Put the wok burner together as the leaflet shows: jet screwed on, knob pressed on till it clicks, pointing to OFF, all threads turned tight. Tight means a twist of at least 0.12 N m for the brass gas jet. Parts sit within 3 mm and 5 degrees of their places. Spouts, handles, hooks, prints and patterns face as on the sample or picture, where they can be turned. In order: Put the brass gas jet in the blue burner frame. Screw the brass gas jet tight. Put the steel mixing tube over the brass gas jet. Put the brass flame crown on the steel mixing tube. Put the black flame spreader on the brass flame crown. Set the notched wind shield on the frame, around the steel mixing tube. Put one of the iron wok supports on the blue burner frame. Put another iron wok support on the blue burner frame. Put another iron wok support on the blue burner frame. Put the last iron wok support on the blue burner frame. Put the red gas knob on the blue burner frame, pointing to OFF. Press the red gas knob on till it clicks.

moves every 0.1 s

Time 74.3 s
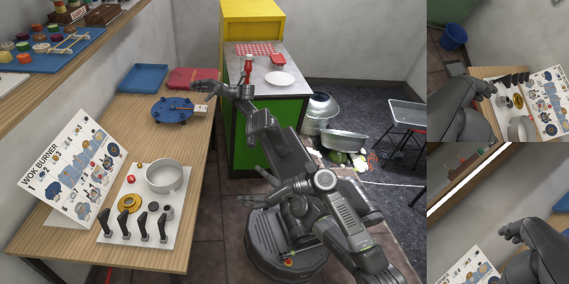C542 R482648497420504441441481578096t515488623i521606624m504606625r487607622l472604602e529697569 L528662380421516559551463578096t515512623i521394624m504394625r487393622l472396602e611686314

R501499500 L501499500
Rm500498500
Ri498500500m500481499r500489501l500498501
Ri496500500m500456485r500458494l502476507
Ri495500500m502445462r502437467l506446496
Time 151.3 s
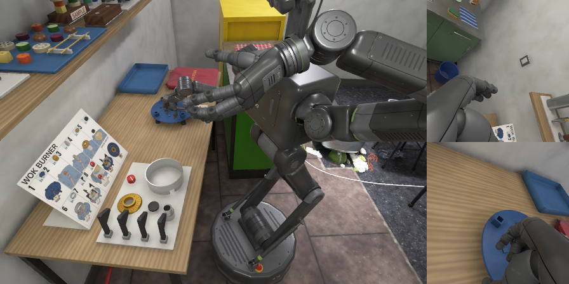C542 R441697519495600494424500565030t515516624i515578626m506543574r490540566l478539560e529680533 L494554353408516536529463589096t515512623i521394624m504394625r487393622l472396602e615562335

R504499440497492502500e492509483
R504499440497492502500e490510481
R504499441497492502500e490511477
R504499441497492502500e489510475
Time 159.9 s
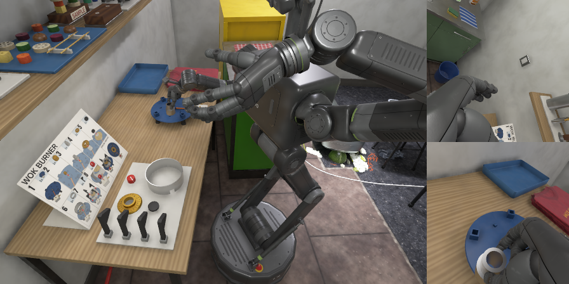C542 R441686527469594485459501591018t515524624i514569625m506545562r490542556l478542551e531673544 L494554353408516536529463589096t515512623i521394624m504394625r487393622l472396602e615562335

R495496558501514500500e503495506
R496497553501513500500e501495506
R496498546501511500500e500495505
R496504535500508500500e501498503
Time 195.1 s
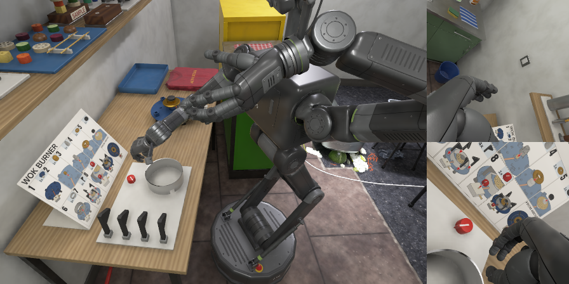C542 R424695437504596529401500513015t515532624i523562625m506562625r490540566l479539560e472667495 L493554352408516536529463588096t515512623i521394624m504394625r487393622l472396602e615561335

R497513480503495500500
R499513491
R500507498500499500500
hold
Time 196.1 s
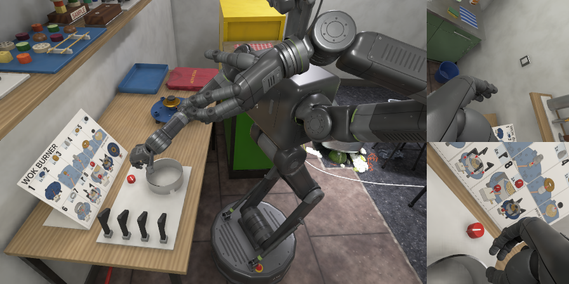C542 R424699433503595532400500509016t515531624i523562625m506562625r490540566l479539560e472666490 L493554352408516536529463588096t515512623i521394624m504394625r487393622l472396602e615562335

hold
hold
hold
R499506500
R499514500
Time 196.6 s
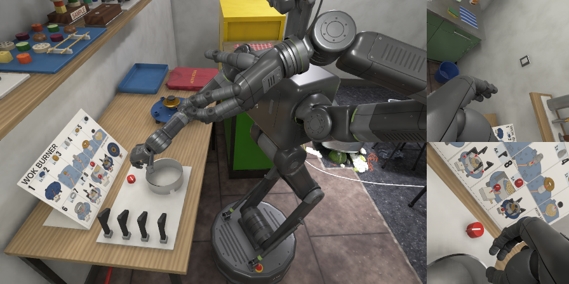C542 R424700434503595532400500509016t515531624i523562625m506562625r490540566l479539560e472667490 L493554352408516536529463588096t515512623i521394624m504394625r487393622l472396602e615562335

R500520500
R500519500
R500517500
R500513501500500500500
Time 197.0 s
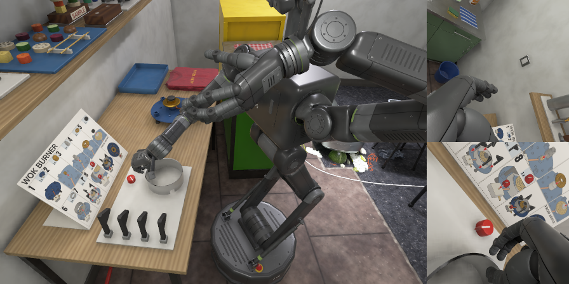C542 R424708433503595532400500509016t515531624i523562625m506562625r490540566l479539560e474669490 L493554352408516536529463588096t515512623i521394624m504394625r487393622l472396602e615562335

R500507501
hold
R500500501
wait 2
Rt500505500i500497500m500495500
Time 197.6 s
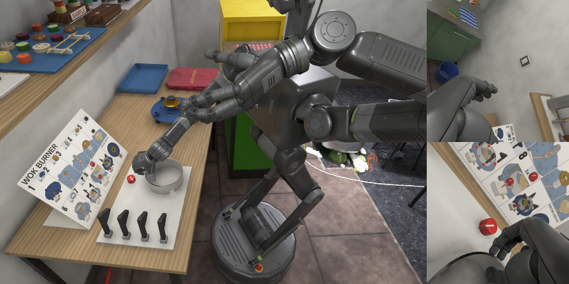C542 R424710433503595532400500509016t515531624i523562625m506562625r490540566l479539560e475669490 L493554352408516536529463588096t515512623i521394624m504394625r487393622l472396602e615562335

hold
Ri500497500m500495500
Rt500504500i500496500m500495500
Rt500504500m500495500
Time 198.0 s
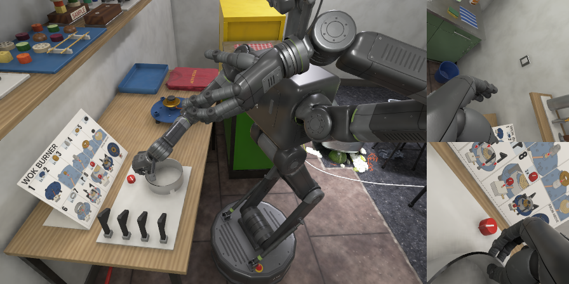C542 R424710433503595532400500509006t515537624i523559625m506556625r490540566l479539560e475669490 L493554352408516536529463588096t515512623i521394624m504394625r487393622l472396602e615562335

Ri500496500m500495500
Rt500504500i500496500m500499499
Rt500499500i500496500m500500499
Ri500496500
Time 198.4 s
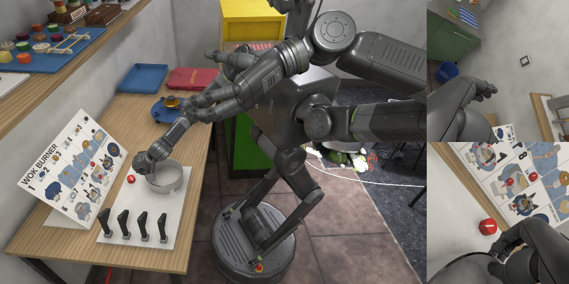C542 R424710433503595532400500509000t515539625i524554625m506554626r490540566l479539560e475669490 L493554352408516536529463588096t515512623i521394624m504394625r487393622l472396602e615562335

Rt501510497i499497499m500494498r500501499l500500499
Rt503529487i497488494m499486493r500500497l500501498
Rt506543474i495480489m498479487l501500497
Rt508545469i495478487m497477485r500500497l501501497
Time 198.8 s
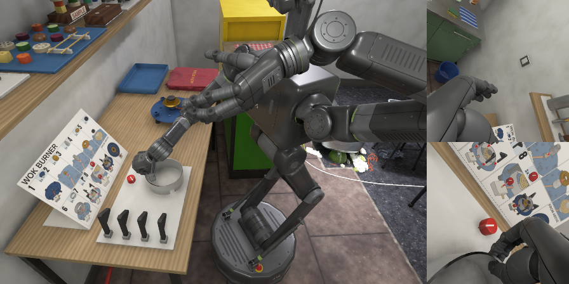C542 R424710433503595532400500509000t515542624i523553625m507553625r490540564l479539558e475669490 L493554353408516536529463588096t515512623i521394624m504394625r487393622l472396602e615562335

Rt507544470r500500497
R499495501r500500497l501500498
R499487501500499500500m498477485r500500497l500500498
R499478500500498500500r500500497l500500498
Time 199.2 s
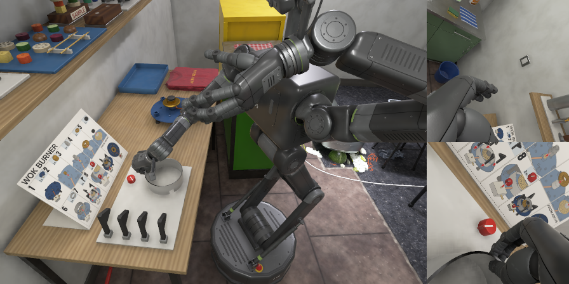C542 R424708433503595532400500508000t515542623i523553625m506552625r490540561l479540555e474669490 L493554352408516536529463588096t515512623i521394624m504394625r487393622l472396602e615562335

R500471500500496499500
R500463504500494499500r500501497l500501498
R500456510500492498500e486485514
R500457522500490498500e487485527
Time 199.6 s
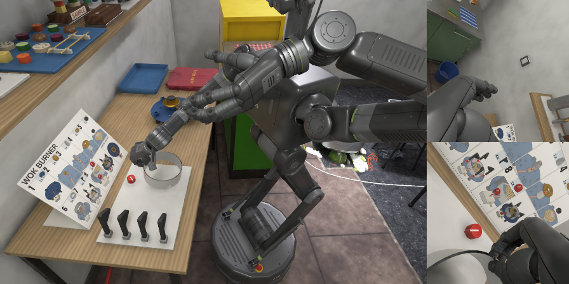C542 R424695435501595532400501501000t515542624i523553625m506552625r490541557l479541552e471665493 L493554352408516536529463588096t515512623i521394624m504394625r487393622l472396602e615562335

R500464537500488498500r499501499l500501499e493486542
R502475550500487498500e501488556
R502483556500487497500
R502489558500488497500r500502499l500500499
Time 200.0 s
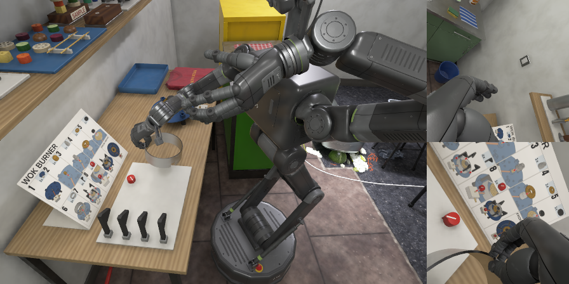C542 R424684452497595532401503484000t515542624i523553625m506552625r490541557l478542552e470660513 L493554353408516537529463588096t515512623i521394624m504394625r487393622l472396602e615562335

R501491559500489498500
R501492558501490498500
R501492557501490498500
R501492558501489498500
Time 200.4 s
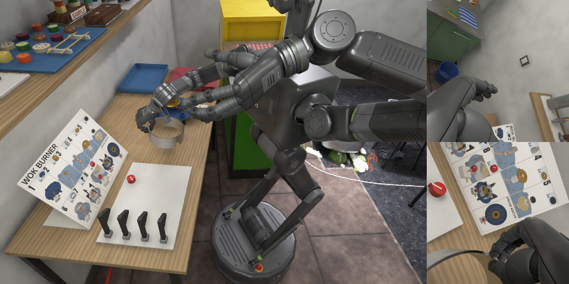C542 R424681472495595532404505471000t515542624i523553625m506552625r490543556l478542551e478651539 L493554353408516537529463588096t515512623i521394624m504394625r487393622l472396602e615562335

R501492558500489498500e530442562
R501492556500490498500e529429555
R501492551501491498500e525418543
R501492547501491499500
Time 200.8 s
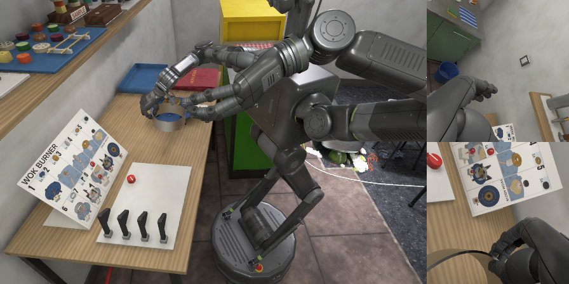C542 R425679497492595531410507456000t515542624i523553625m506552625r490543556l478542551e489625561 L493554353408516537529463588096t515512623i521394624m504394625r487393622l472396602e615562335

R500492547501491499500e518391513
R500491550501490498500e518398499
R501491555501490498500
R501491557501489498500t506544470i496479489
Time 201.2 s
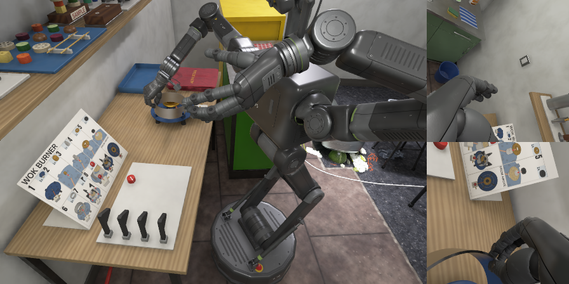C542 R425676517489594531417509445000t515542624i523553625m506552625r490543556l478542551e496586563 L494554353408516536529463589096t515512623i521394624m504394625r487393622l472396602e615561335

R501494552500490498500
R500496545500490499500
R500500538501491499500e474454456
R499511530502491499500e469476465
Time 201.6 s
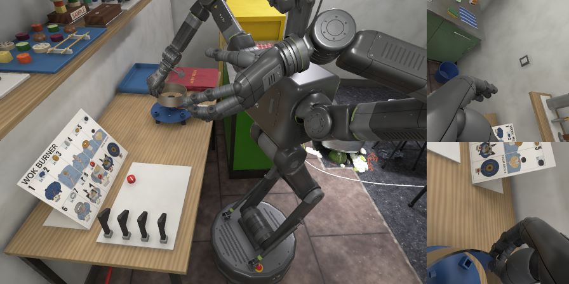C542 R425675537486594530425510434000t515542624i523553625m506552625r490543556l478542551e495566552 L494554354408516536529464589096t515512623i521394624m504394625r487393622l472396602e615562335

R500523518501491498500e474504486
R501532509501493499500e486524508
R501533504501494499500e492529514
R501530500501494499500e495528514
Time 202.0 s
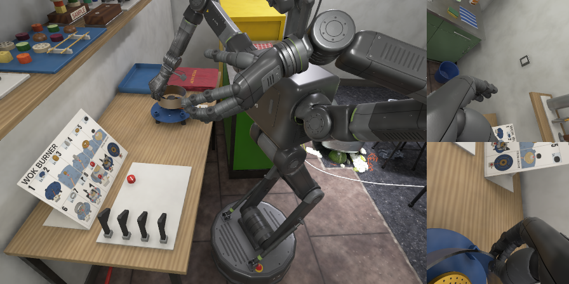C542 R425686542484594530433512427000t515542624i523553625m506552625r490543556l478542551e488572551 L493554353408516536529463589096t515512623i521394624m504394625r487393622l472396602e615562335

R500523499501495499500e495522509
R500512498e497512505
Re498505501
hold
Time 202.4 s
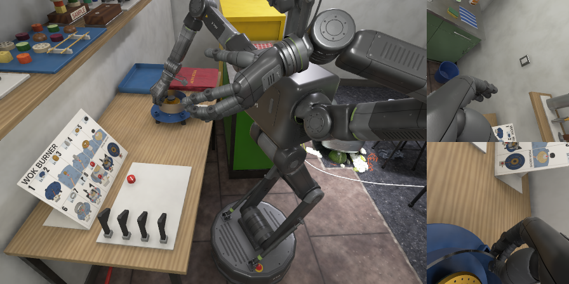C542 R425693542484594530436513424000t515542624i523553625m506552625r490543556l478542551e487578554 L493554353408516536529463589096t515512623i521394624m504394625r487393622l472396602e615562335

hold
Rt505544470
hold
hold
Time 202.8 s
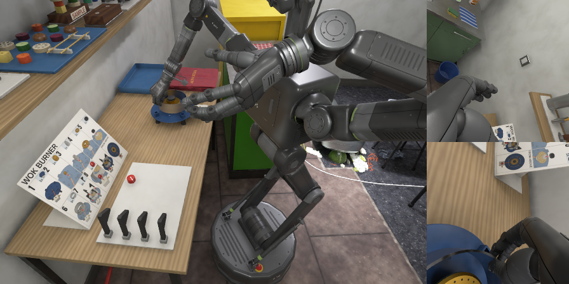C542 R425693542483594530436513424000t515542624i523553625m506552625r490543556l478542551e487578554 L494554353408516536529463589096t515512623i521394624m504394625r487393622l472396602e615562335

R500498497
R500498496
hold
hold
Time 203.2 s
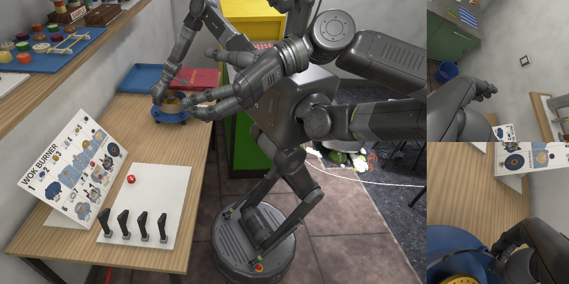C542 R425693541483594530436513424000t515542624i523553625m506552625r490543556l478542551e487578554 L493554353408516536529463589096t515512623i521394624m504394625r487393622l472396602e615562335

hold
hold
R499499500502497498500
R499500500503495497500e478490478
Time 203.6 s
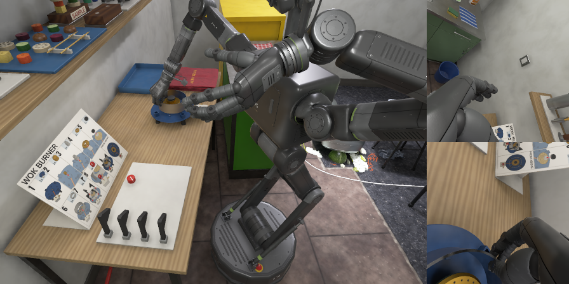C542 R425693542484594530438514423000t515542624i523553625m506552625r490543556l478542551e486577553 L494554354408516536529464589096t515512623i521394624m504394625r487393622l472396602e615562335

R499500499503493495500
R499500497502494495500
R499501497502496496500
hold
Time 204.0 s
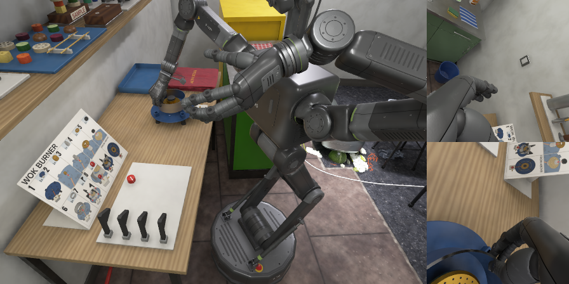C542 R425694541487594532444519419000t515542624i523553625m506552625r490543556l478542551e477574543 L493554353408516536529463589096t515512623i521394624m504394625r487393622l472396602e615561335

R500502499t504544470i496479489
R500503500
R501504499
R500504499
